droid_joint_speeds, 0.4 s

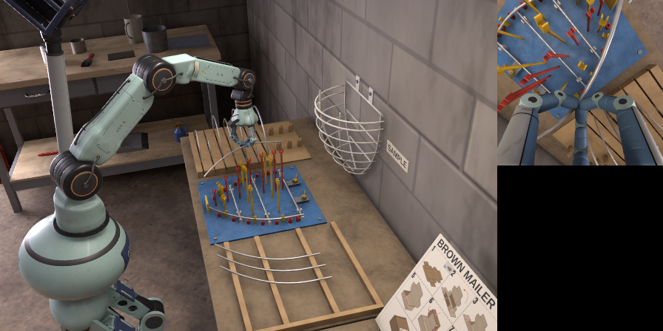R joints -27 40 69 -10 69 -77, 526 248 974, -3 -13 -99, -31 94 -11, 2, tips 0 -11 132, 5 5 133, -6 5 132. Torso joints 268. Base. Camera 272 -1316 1871, 14 84 -53, 98 -20 -7

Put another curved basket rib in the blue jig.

[-0.06, 0.32, -0.02, -0.03, -0.30, 0.05, 1.00, 0.000, 0.000, 0.000, 0.000, 0.000, 0.000, 0.000, 0.000, 0.000, 0.000, 0.000, 0.000, 0.000]
